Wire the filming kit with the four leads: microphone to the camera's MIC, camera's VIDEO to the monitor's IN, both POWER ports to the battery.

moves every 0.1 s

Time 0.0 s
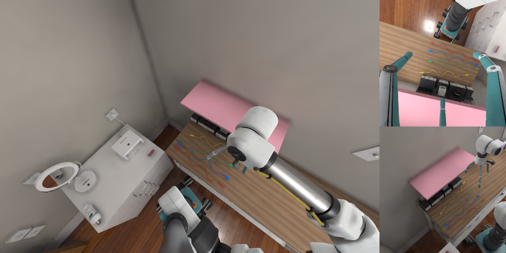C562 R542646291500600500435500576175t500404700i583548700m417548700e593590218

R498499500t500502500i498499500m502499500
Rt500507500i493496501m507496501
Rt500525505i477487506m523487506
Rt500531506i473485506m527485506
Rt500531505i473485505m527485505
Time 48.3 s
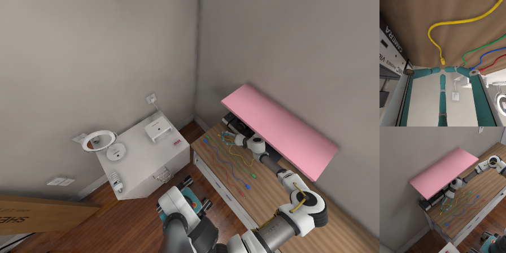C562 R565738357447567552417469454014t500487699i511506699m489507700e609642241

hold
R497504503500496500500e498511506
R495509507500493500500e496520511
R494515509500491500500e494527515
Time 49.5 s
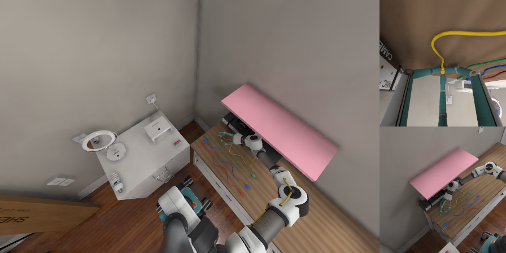C562 R563747360441567545423469444014t500487699i511507699m489507700e607656246

R499500500i501499501
Ri502498501
Ri503498502
Rt500515495i486490494
hold
Ri488490494
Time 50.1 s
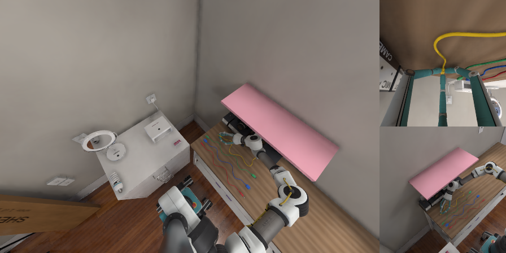C562 R563748360441567545423469444010t500491698i507509699m489507700e607657246

Rt500509497i492486494
Ri493485495
Ri494485495
hold
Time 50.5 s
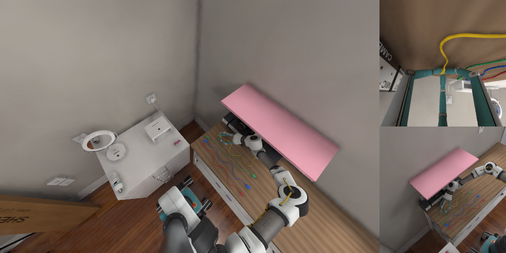C562 R563748360441567545423469444010t500491698i507509699m489507700e607657246

hold
hold
hold
R499496500
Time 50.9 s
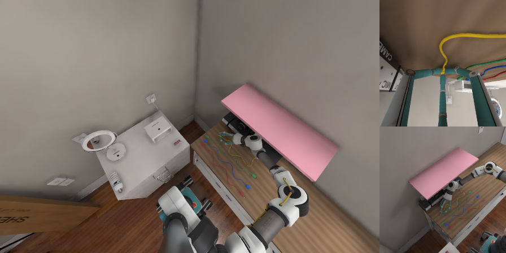C562 R563748360441567545423469444010t500491698i508508699m489507700e607657246

R499491499e502502496
R502483496500505500500e508496487
R505476492500510500500e513487477
R509476486500516500500
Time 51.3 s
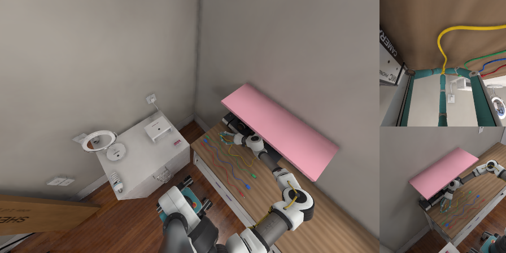C562 R565743358444567549419469449010t500491698i508508699m489507700e609655243

R510480482500520500500
R511486480500523500500
R511491479500524500500
R511493478500525500500
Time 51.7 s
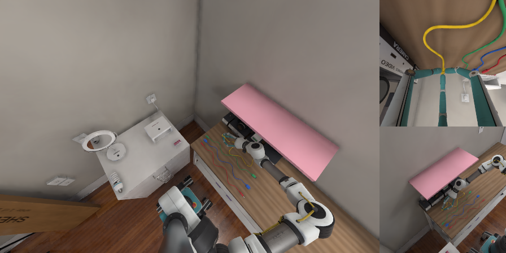C562 R570739353458567561409469471010t500491698i508508699m489507700e614647232

R511495478500525500500
R510496478500525500500
R510497478500525500500
R510497478500525500500
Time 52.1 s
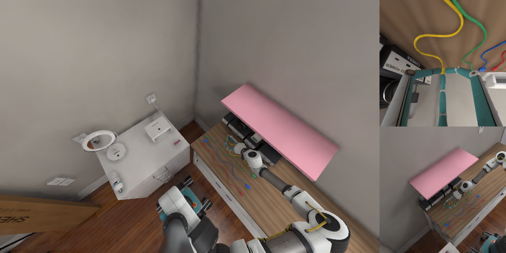C562 R574738348474567570405469494010t500491698i509508699m489507700e616641224

R510497478500525500500e502489487
R510497479500525500500e503495487
R511499479500525500500e504503488
R511499480500525500500e505508488
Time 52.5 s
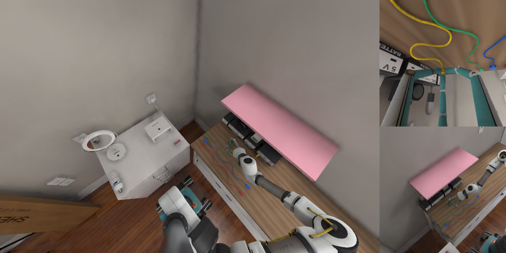C562 R580737341496567575408469524010t500491698i509508699m489507700e617638220

R511500480500525500500e505515491
R511500480499525500500e505520492
R511501481499525499500e506525493
R512500483500525499500e504528497
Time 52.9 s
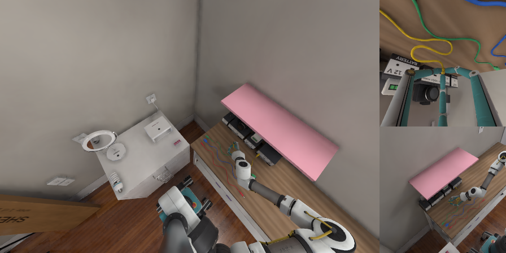C562 R585737334517567572418469548010t500491698i509508699m489507700e619643218

R513500484500525499500e503532499
R514500485500525499500e502532501
R515501487500525500500
R517502489500525500500
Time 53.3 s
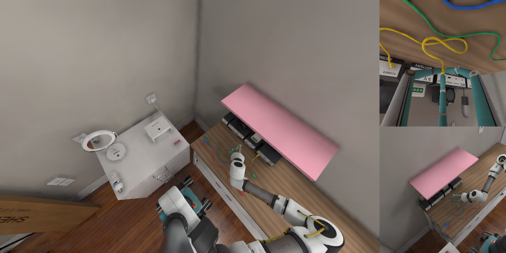C562 R591738329536567565434469569010t500491698i509508699m489507700e619653218

R519503492500525500500
R522503496500525499500
R524504499500525499500e493509522
R526504503500523499500e493507521
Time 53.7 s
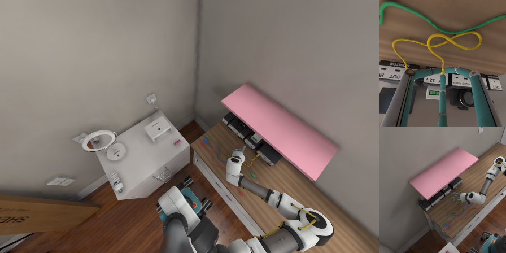C562 R599739327551567554453469583010t500491698i509508699m489507700e618657224

R526505507500519500500e494506518
R524505509500514500500e495506513
R520504510e497504508
R513502507500504499500
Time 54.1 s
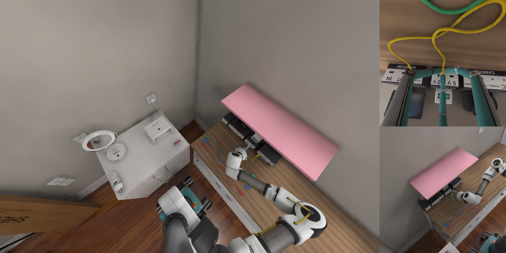C562 R608741329560567544469469590010t500491698i509508699m489507700e616658229

R506501504
hold
hold
hold
R504498497500499501500
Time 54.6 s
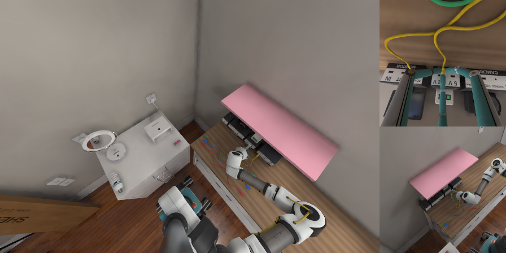C562 R610741329560567543469469590010t500491698i509508699m489507700e615659230

R508496495499497501500
R511496495499496501500
R510496497
R506498500
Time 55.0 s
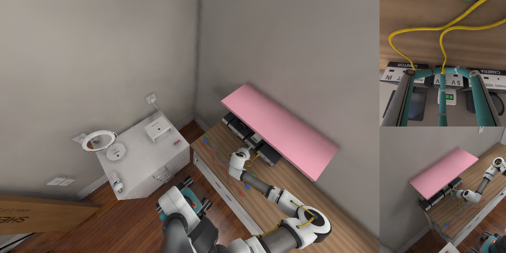C562 R613741328558568545467469589010t500491698i509508699m489507700e617657226

R503498501
hold
hold
hold
R500499500
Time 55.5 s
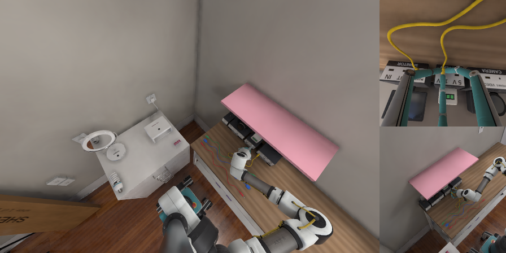C562 R614741328558568545466470589010t500491698i509508699m489507700e617657225

R501499501
R502499502
R503499503
R502499503
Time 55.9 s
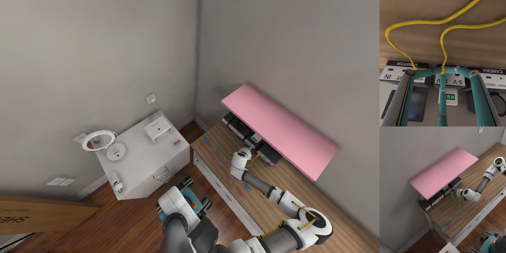C562 R615741329558568545466470589010t500491698i509507699m489507700e617657225

hold
hold
hold
R501498502502503502500
R502498503505505504500
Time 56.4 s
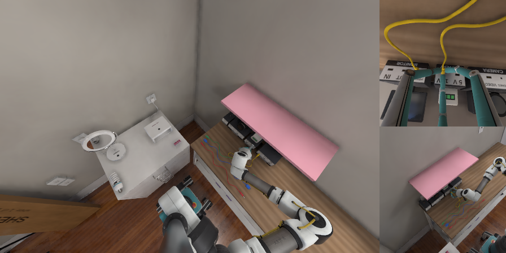C562 R615741329558568545467469589011t500491698i510507699m489507700e617657225

R502498503505505504500
R502498502
hold
R501498502
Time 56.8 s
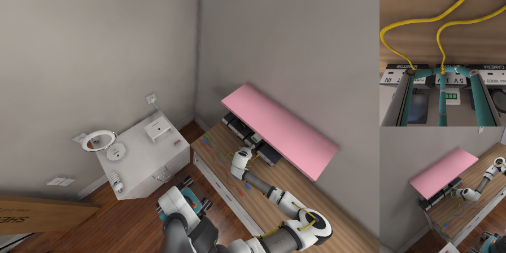C562 R615741330557569545472464589011t500491698i511506699m489507700e618659224

hold
hold
Rt500492499i507504500m494503500
Rt500494499i508505500
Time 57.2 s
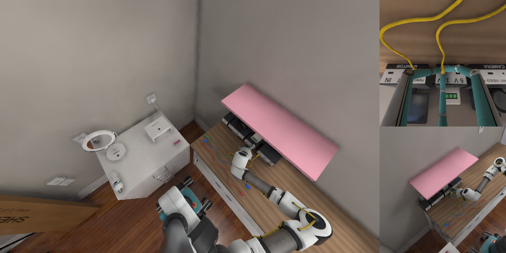C562 R616740330557568545472464589017t500487697i514506699m486508700e618659224

Rt500494498i508506499
Rt500496501i502503500
Rt500498502i498499501
Ri496498501
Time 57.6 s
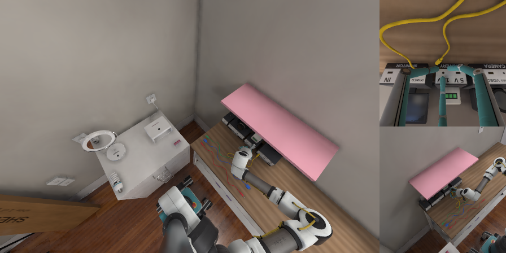C562 R616740330557568545472464589026t500482699i518510699m483510700e618659224

hold
hold
hold
R497497500499505499500
R495495499499511499500e493499520
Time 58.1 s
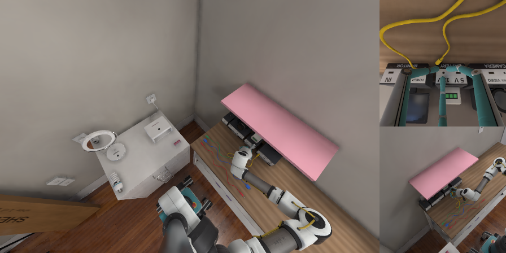C562 R615740330558568544474464590024t500482699i515509699m483510700e617659225

R492494500498518498500e488500531
R492493499498522498500e485502536
R491494499497524498500e482505540
R491495499497525498500e480508540
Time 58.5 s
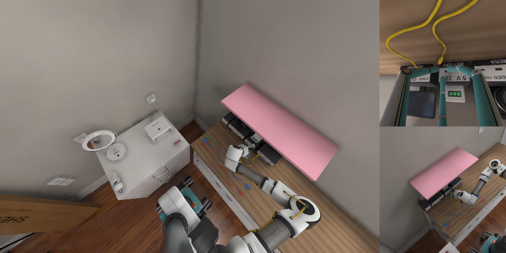C562 R614739328568568527495467594024t500482699i515509699m483510700e613659235

R492497499497523498500e481509535
R493497499498520498500e482509530
R494498499499515498500
R496498499499511498500
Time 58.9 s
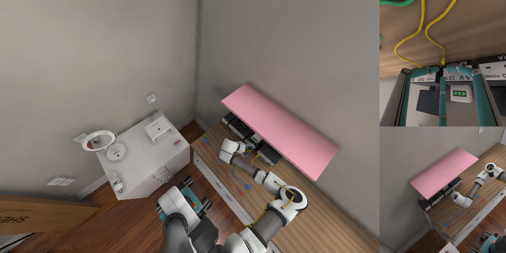C562 R613738327573567511515469594024t500482699i515509699m483510700e608662245

R497499500499507499500
hold
hold
hold
hold
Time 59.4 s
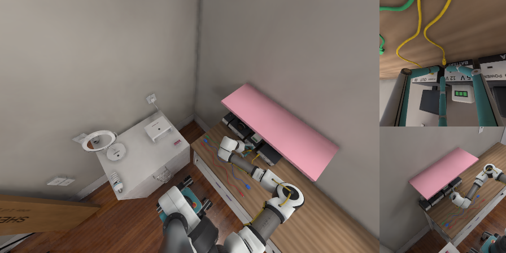C562 R613738326574567507519469593024t500482699i515509699m483510700e606663248

Rt500504500i496498500m506497500
hold
hold
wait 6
R503503501
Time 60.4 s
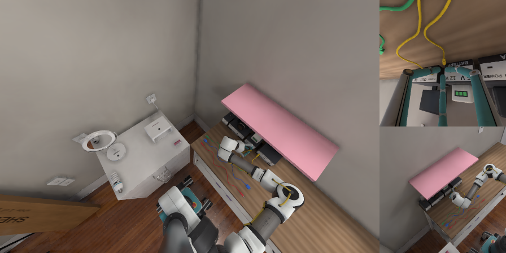C562 R613738326574567507519470593014t500486699i512507699m489507700e606663248

R507508501501499500500
R509514502
R509517502501498500500
R507516502
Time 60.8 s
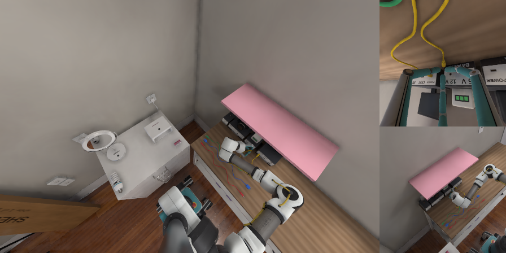C562 R615742327574567508518469593014t500486699i512507699m489507700e606665247

R504515501
R502512501
R500510500
hold
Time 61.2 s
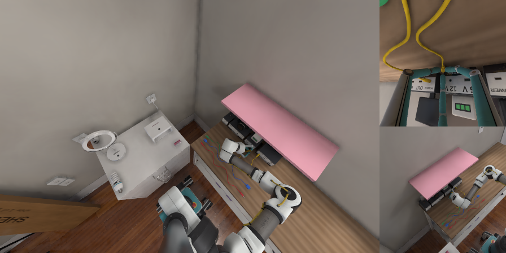C562 R617747327574567509517469593014t500486699i512507699m489507700e606667247

hold
hold
Ri500499501
Ri501498501
Rt500501501
